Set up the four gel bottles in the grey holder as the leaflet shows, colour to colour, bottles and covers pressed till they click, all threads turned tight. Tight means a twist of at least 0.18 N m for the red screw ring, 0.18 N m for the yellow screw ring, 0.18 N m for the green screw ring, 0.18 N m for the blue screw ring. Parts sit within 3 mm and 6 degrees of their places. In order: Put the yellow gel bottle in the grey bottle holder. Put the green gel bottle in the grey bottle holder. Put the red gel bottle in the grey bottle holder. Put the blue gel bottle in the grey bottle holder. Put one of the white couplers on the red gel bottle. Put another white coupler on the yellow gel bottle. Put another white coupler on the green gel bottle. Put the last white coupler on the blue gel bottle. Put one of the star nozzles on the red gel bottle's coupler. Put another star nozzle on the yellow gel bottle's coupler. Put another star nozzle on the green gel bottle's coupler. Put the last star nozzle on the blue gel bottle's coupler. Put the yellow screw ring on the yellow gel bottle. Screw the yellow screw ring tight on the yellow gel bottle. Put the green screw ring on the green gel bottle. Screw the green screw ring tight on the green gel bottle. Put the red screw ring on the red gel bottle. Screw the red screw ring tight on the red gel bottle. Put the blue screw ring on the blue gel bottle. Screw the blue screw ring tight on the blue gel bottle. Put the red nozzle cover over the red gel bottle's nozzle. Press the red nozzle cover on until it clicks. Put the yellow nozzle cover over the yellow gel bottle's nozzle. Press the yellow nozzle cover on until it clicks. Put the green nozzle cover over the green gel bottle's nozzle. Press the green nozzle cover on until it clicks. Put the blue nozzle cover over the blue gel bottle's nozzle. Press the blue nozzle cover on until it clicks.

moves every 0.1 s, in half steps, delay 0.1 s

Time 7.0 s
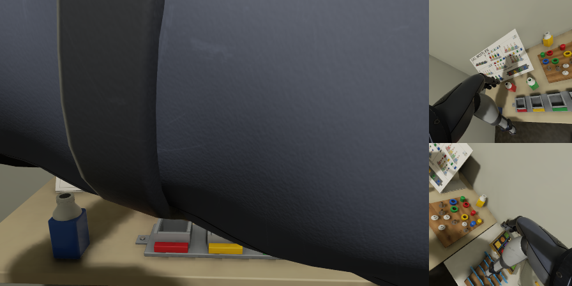C519 R615524421500600500464500593096t515488623i521606624m504606625r487607622l472604602e688517375 L500511371500600500536500407096t515512623i521394624m504394625r487393622l472396602e463498291

hold
B501500504
B504500516
B507500532
R494500502 L494502499 B510500546
R493500500 B513501557
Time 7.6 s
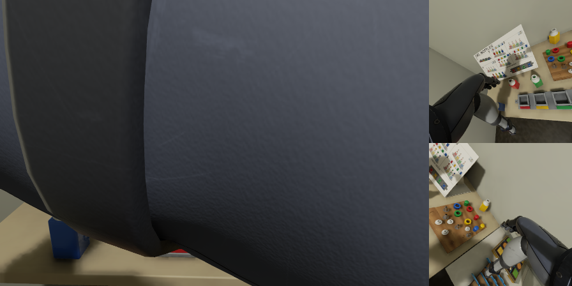C519 R601524425500600500457500590096t515488623i521606624m504606625r487607622l472604602e678517385 L491511364500600500543500410096t515512623i521394624m504394625r487393622l472396602e460498282

B515501566
R497500499 B515501570
L499500498 B515501570
B515501567
B514501561
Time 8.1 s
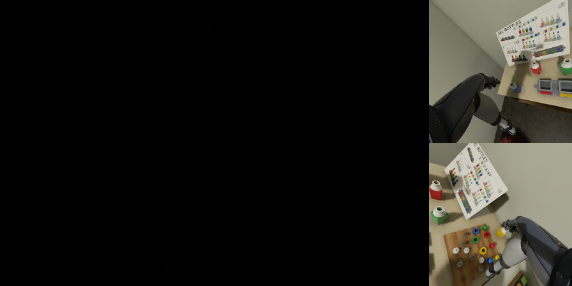C519 R560524427500600500437500578096t515488623i521606624m504606625r487607622l472604602e649517405 L467511343500600500563500422096t515512623i521394624m504394625r487393622l472396602e458499258

B512501551
L503498501 B509500538
R504498500 L504498502 B505500523
R506498501
R508498502 L504498502
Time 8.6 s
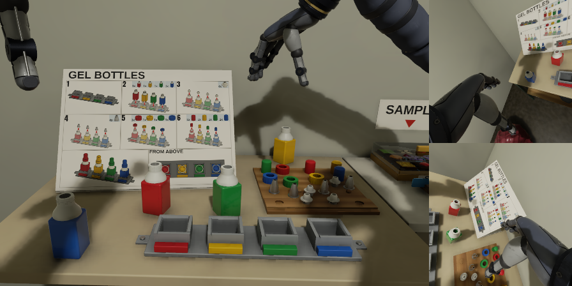C519 R535524424500600500426500567096t515488623i521606624m504606625r487607622l472604602e622517416 L456511327500600500574500433096t515512623i521394624m504394625r487393622l472396602e459499239

R506500501
hold
hold
hold
hold
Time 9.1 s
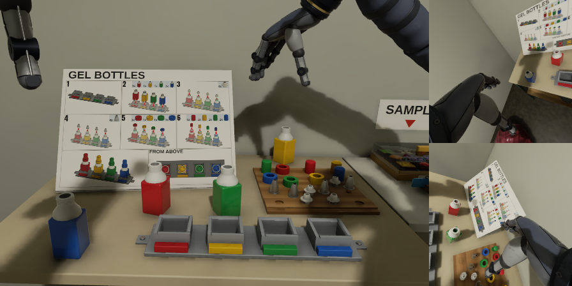C519 R536524424500600500426500567096t515488623i521606624m504606625r487607622l472604602e623517416 L456511327500600500574500433096t515512623i521394624m504394625r487393622l472396602e459499240

hold
hold
Ri501500500r500489501l500498501
Ri502500500m501500500r500458494l502476507
Ri502500500m502500500r502437467l506446496
Rm502500500r503451448l507440468
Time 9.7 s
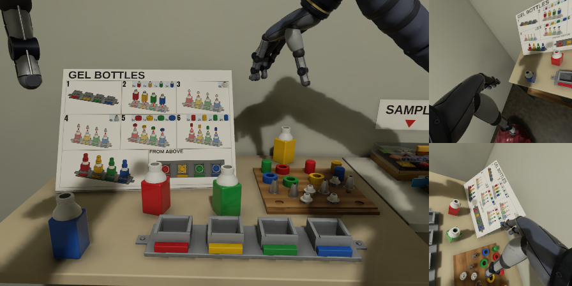C519 R536524424500600500426500568096t515488623i523605624m505606625r487576620l473588608e623517416 L456511327500600500574500433096t515512623i521394624m504394625r487393622l472396602e459499240

Rl505463455
Rl501490465
Rl500500486
Rt500501500i500498501m500499500r500500495l500501495
R502502503500504500500t500509501i500488501m500491500l500501497
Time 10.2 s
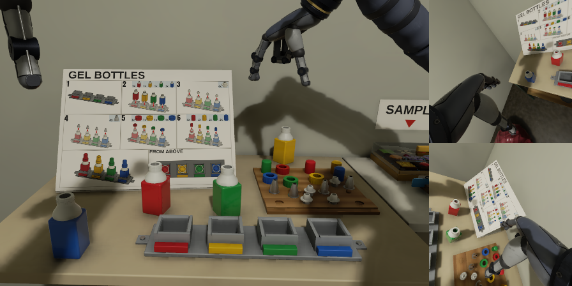C519 R536524424500600500426500568096t515488623i523606624m506606625r490540571l478538563e623517416 L456511327500600500574500433096t515512623i521394624m504394625r487393622l472396602e459499239

R504504509498508501500t500511501i500486501m500488500
R509510521499516503500t500514501i501489500m500488500
R512516533500528504500t500512500i501491500m500488500
R515522538499534506500t500505500i500496500m500495500
R516522540498536504500t500505500i500496500m500495500
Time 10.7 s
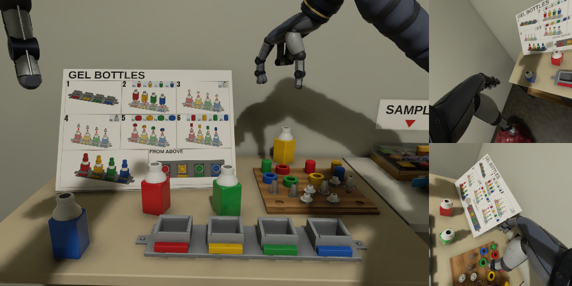C519 R538526430497600500438499579068t515505624i524588626m506589625r490540566l478539560e625519416 L456511327500600500574500433096t515512623i521394624m504394625r487393622l472396602e459499239

R517522541498536504500t500508500
R515522542499536506500t501524498i499491500m500490499r500500498l501500498
R515522542499536506500t500508500i500496500m500495500r500500499l501500499
R516522540499536506500t500493500i500502500m500501500r500500501l501500500
R516522540499536506500r500500501l500500501
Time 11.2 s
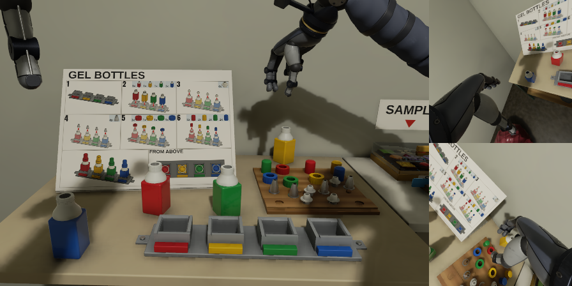C519 R542532440493600499465498594044t516522624i523580626m506581625r490540565l479539559e626520415 L456511327500600500574500433096t515512623i521394624m504394625r487393622l472396602e459499239

R514522541499536506500
R514522541500536504500
R516522540500536504500
R516522540500536504500
R516522540500536504500e491500501
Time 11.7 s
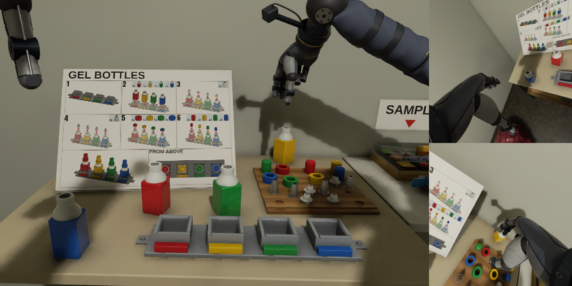C519 R546539452487599502502498600061t515509624i524585626m506585625r490540566l479539559e625523415 L456511327500600500574500433096t515512623i521394624m504394625r487393622l472396602e459499239

R514522541500536504500
R514522541502536506500
R516522540502536506500
R516522540503536505500
R515522538502536503500
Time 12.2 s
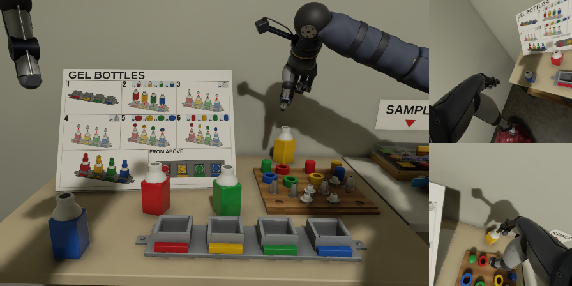C519 R550545464483598508536499593061t515509624i524585626m506585625r490540566l479539559e622525415 L456511327500600500574500433096t515512623i521394624m504394625r487393622l472396602e459498239

R513522539502536503500
R514522541503536505500
R516522540503536505500
R516522540503536505500
R513524539503536505500
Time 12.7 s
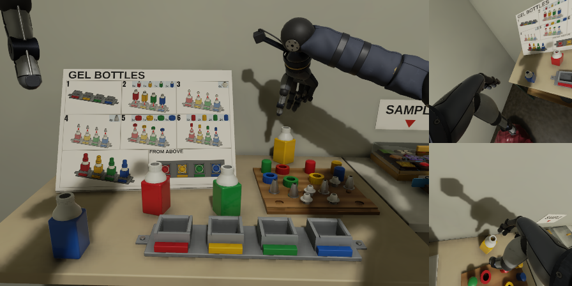C519 R554551475483597515565499576061t515509624i524585626m506585625r490540566l479539559e615527415 L456511327500600500574500433096t515512623i521394624m504394625r487393622l472396602e459498239

R510532534502530503500
R508540523504520502500
R506534513503512501500
R502516503
R500504500
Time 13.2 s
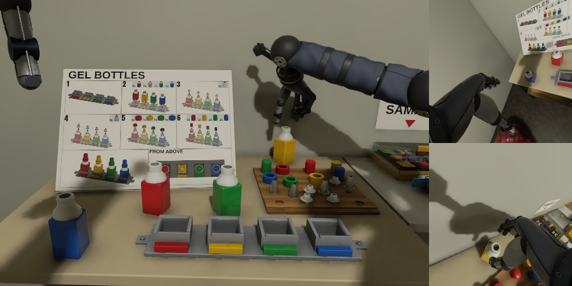C519 R557559482484597521580500560061t515509624i524585626m506585625r490540566l479539559e610530414 L456511327500600500574500433096t515512623i521394624m504394625r487393622l472396602e459498239

hold
hold
hold
R502502499500504500500
R501508497500510500500
R501520497500516500500
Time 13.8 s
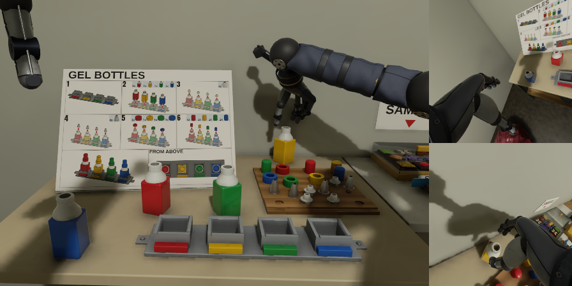C519 R557560482485597521581500559061t515509624i524585626m506585625r490540566l479539559e610530414 L456511327500600500574500433096t515512623i521394624m504394625r487393622l472396602e459498239

R502530496500520500500e486504497
R502542496500514500500
R502548499
R500548500
R500542500
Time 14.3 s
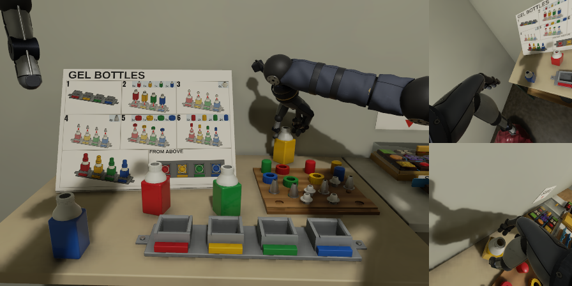C519 R557571481487597523587500550061t515509624i524585626m506585625r490540566l479539559e607534413 L456511327500600500574500433096t515512623i521394624m504394625r487393622l472396602e459499239

R500532500
R500520500
R500508500
hold
hold
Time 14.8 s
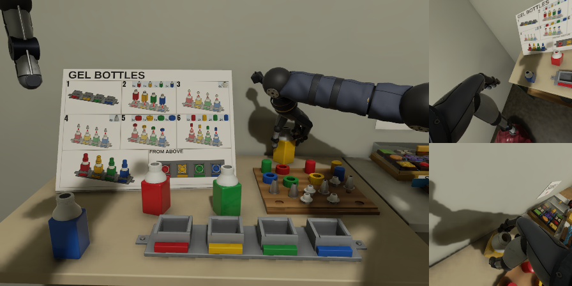C519 R557576482487597523587500550061t515509624i524585626m506585625r490540566l479539559e607536412 L456511327500600500574500433096t515512623i521394624m504394625r487393622l472396602e459498239

Rt500506500i500497500m500496500
Ri500496500m500495500
Rt500506500i500496500m500495500
Rt500504500i500496500m500495500
Rt500504500i500495500m500495500
Rt500499500i500495500m500495500
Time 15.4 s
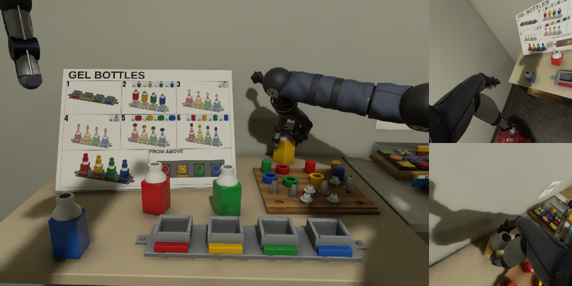C519 R557576481487597523587500550047t515516624i524579626m506578625r490540566l479539559e607536412 L456511327500600500574500433096t515512623i521394624m504394625r487393622l472396602e459499239

Ri500495500m500495500
Ri500494500m500498500
Ri500494500m500501500
Ri500494500
Rt500501500i500498500m500499500
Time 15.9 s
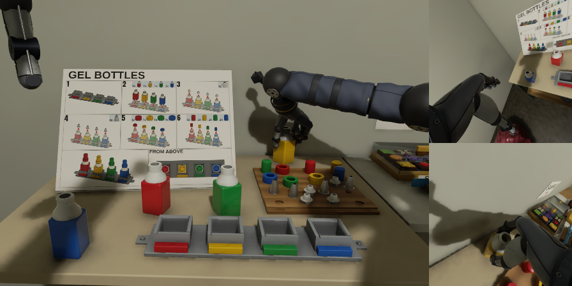C519 R557576482487597523587500550045t515514624i524571626m506576625r490540566l479539559e607536412 L456511327500600500574500433096t515512623i521394624m504394625r487393622l472396602e459499239

Rt501516498i499493498m500492498r500500499l500500499
Rt502531493i498487496m500485496r500500497l500500497
Rt503539488i498481494m500483494
Rr500500497l501501497
Rt504538488i498479494m499482494r500500497
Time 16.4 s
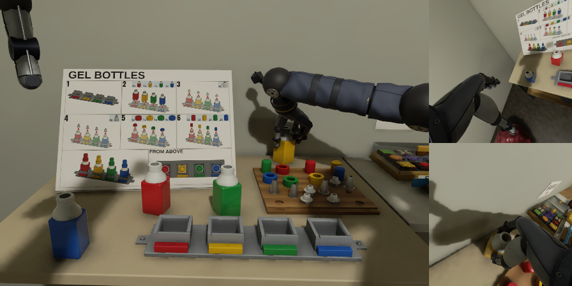C519 R557576482487597523587500550038t515518624i524570625m507572625r490540563l479540556e607536412 L456511327500600500574500433096t515512623i521394624m504394625r487393622l472396602e459499239

Rr500500497l501501498
Rr500500497l500500498
hold
R500496500r500501497l500500498
R500478500
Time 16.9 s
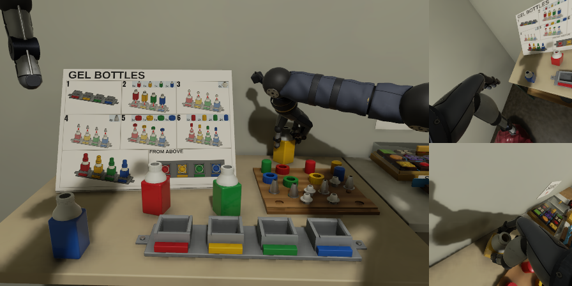C519 R557576482487597522587500550038t515518624i524569626m506571625r491540559l479540553e607536412 L456511327500600500574500433096t515512623i521394624m504394625r487393622l472396602e459499239

R500456496
R495438482500498500500r499501499l500501499
R491430463500494500500
R483448437500490500500e524490504
R475474414500486500500r500501499l500501499e524502501
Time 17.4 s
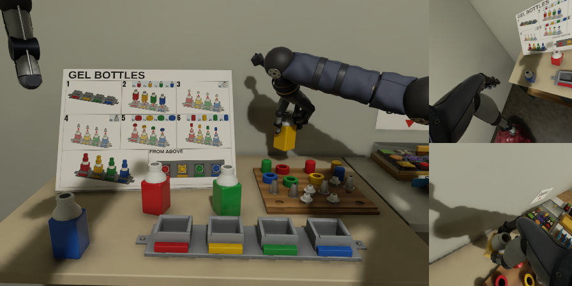C519 R555562473486597522585500553038t515518624i524569626m506571625r490541557l478542552e610532413 L456511327500600500574500433096t515512623i521394624m504394625r487393622l472396602e459498239

R471490402500484500500e527490504
R470494401500484500500e524460511
R471498400498484501500e518446513
R473500399497484499500e506446510
R473500399497484499500e495452508
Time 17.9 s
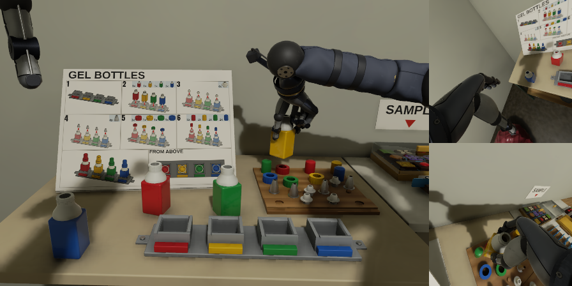C519 R547561446483596520575500566038t515518624i524569626m506571625r490542556l478542551e615523416 L456511327500600500574500433096t515512623i521394624m504394625r487393622l472396602e459498239

R471498400497484499500e483450506
R471498400497484499500e476458503
R471498400500484500500e468460502
R470500398500482500500e457458499
R471498400497482499500e448464497
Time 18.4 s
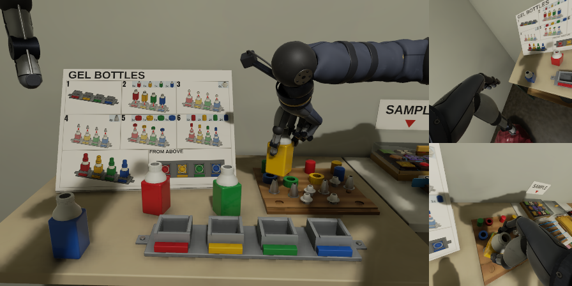C519 R540561422480596518566499575038t515518624i524569626m506571625r490542556l478542551e610514416 L456511327500600500574500433096t515512623i521394624m504394625r487393622l472396602e459498239

R470496401497484499500e442468492 Le501496497
R468498402498482501500e434470485
R459496410500476500500e430456480
R449494421500470500500e432438475
R447496439497466499500e444436472
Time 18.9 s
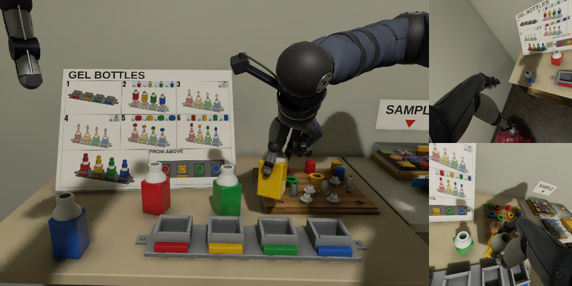C519 R529560394477596513547499588038t515518624i524569626m506571625r490542556l478542551e589500412 L456511327500600500574500433096t515512623i521394624m504394625r487393622l472396602e459498239

R446496456497464499500e458452475
R445496469500464500500e471478485
R444496476500464500500e475492487
R445498478498464501500e482496490
R449502480498468501500
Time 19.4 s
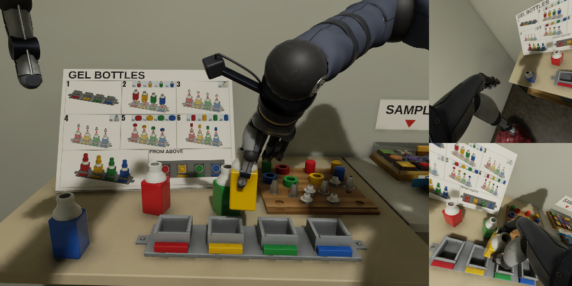C519 R513560384475597504515500599038t515518624i524569626m506571625r490542556l478542551e581493407 L456511327500600500574500433096t515512623i521394624m504394625r487393622l472396602e459498239

R465516487501478502500
R483526492501488502500
R495520496
R500506500
hold
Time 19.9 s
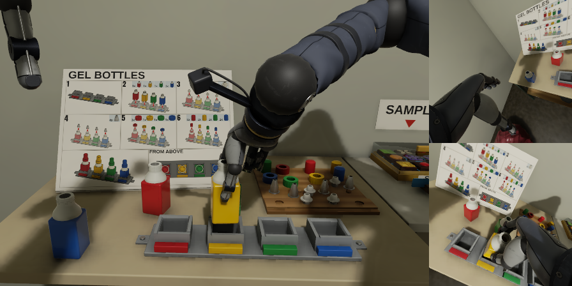C519 R508564382474597501504500600038t515517624i524570626m506571625r490542556l478542551e578496406 L456511327500600500574500433096t515512623i521394624m504394625r487393622l472396602e459498239

hold
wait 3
R501506502
R504514502501500497500
R504520502
R501520502
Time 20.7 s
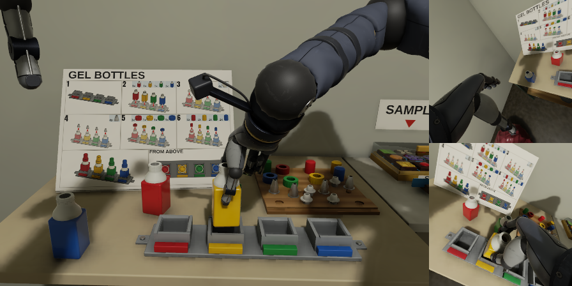C519 R509567383475597502504499600039t515517624i524570626m506572625r490542556l478542551e578498406 L456511327500600500574500433096t515512623i521394624m504394625r487393622l472396602e459498239

R500516500
R500514500
hold
R501506502
Rt501540487r500501500
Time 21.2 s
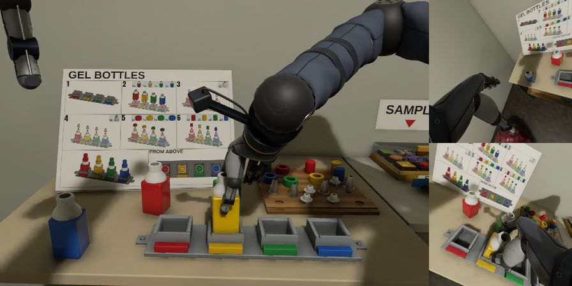C519 R509570383475597501504500600039t518517625i524570626m506571625r490542556l478542551e577500406 L456511327500600500574500433096t515512623i521394624m504394625r487393622l472396602e459498239

hold
hold
R501510502
R501520502t500540487m500484494e497506499
R501522502e493508497
R500518500e493508497
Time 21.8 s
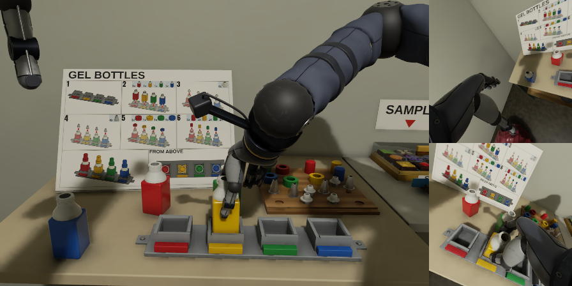C519 R509573383475597501504500600039t517517625i524570626m506571625r490543556l478542551e577501406 L456511327500600500574500433096t515512623i521394624m504394625r487393622l472396602e459498239

R500516500e497506499
R501518502t499540487
R499522503
R499528503
R499532503t502540487m499483494
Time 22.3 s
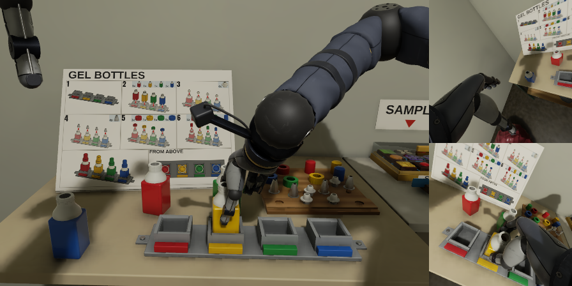C519 R509575383474597502504499600038t517517625i524570626m506570624r490543556l478542551e576502406 L456510327500600500574500433096t515512623i521394624m504394625r487393622l472396602e459498239

R499534503
R499534503
hold
hold
R498526501
R498518501
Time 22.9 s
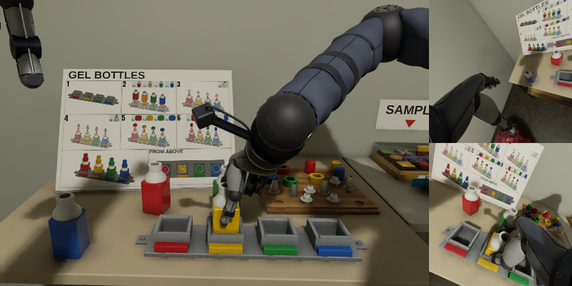C519 R509575383473596502504499600038t518516624i524569625m506570624r490543556l478542551e577503406 L457511326500600500574500433096t515512623i521394624m504394625r487393622l472396602e459498239

R498510501
R498504501
R498498501
R498494501
R498492501
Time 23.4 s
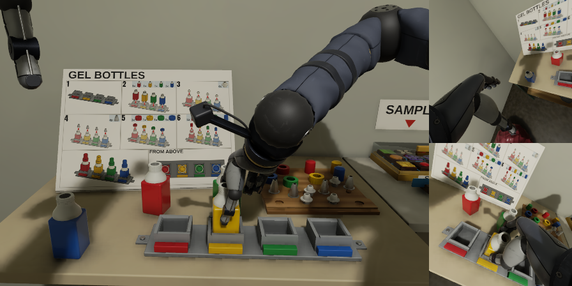C519 R509575383475597501504500600039t517516625i524569626m506570625r490543556l478542551e576502406 L456511327500600500574500433096t515512623i521394624m504394625r487393622l472396602e459498239

hold
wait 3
Rt500521496i499490497m500491497
Rt501500500i500499500m500499500
Rt500499500i500502500m500501500
Rt500498500i500503500m500503500
